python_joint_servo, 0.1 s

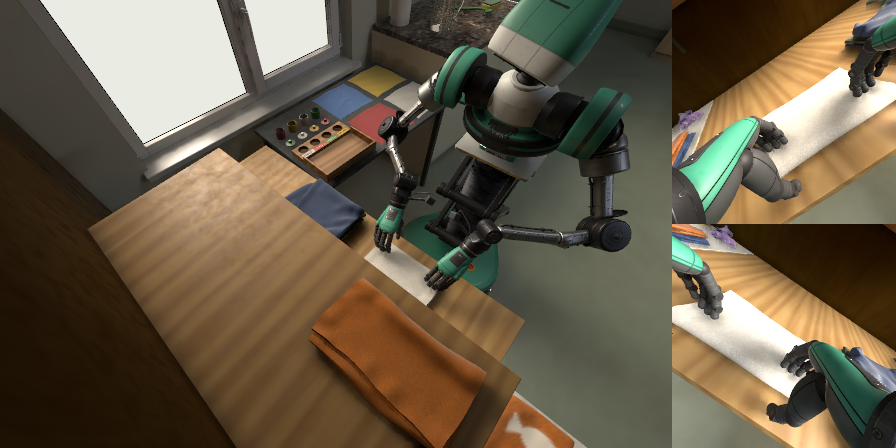R joints 29 35 -41 113 18 -64 47, 516 -89 23, 9 18 -98, 99 10 11, 57, tips 15 11 124, 21 83 125, 4 83 125, -13 84 122, -27 85 110. L joints 35 39 -48 112 20 -61 53, 520 88 22, 9 -18 -98, -99 10 -11, 57, tips 15 -11 125, 21 -83 126, 4 -84 125, -12 -84 121, -28 -85 109. Torso joints 223. Base. Camera 1034 194 949, -39 -43 -81, -68 73 -6
right.servo_j([0.502, 0.612, -0.710, 1.964, 0.309, -1.119, 0.814])
right.gripper.move(0.057)
right.move_thumb(0.015, 0.011, 0.124)
right.move_index(0.021, 0.083, 0.125)
right.move_middle(0.004, 0.083, 0.125)
right.move_ring(-0.013, 0.084, 0.122)
right.move_little(-0.027, 0.085, 0.110)
left.servo_j([0.612, 0.688, -0.840, 1.947, 0.342, -1.073, 0.923])
left.gripper.move(0.057)
left.move_thumb(0.015, -0.011, 0.125)
left.move_index(0.021, -0.083, 0.126)
left.move_middle(0.004, -0.084, 0.125)
left.move_ring(-0.012, -0.084, 0.121)
left.move_little(-0.028, -0.085, 0.109)
torso.move(0.223)
base.move(0.000, 0.000, 0.000)

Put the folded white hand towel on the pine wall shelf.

right.servo_j([0.463, 0.633, -0.707, 2.018, 0.290, -1.132, 0.836])
right.move_index(0.021, 0.082, 0.125)
right.move_middle(0.004, 0.082, 0.126)
right.move_ring(-0.013, 0.083, 0.122)
left.servo_j([0.575, 0.713, -0.837, 2.002, 0.323, -1.086, 0.947])
left.gripper.move(0.056)
left.move_index(0.021, -0.082, 0.126)
left.move_middle(0.004, -0.082, 0.125)
left.move_ring(-0.012, -0.083, 0.122)
left.move_little(-0.027, -0.085, 0.109)
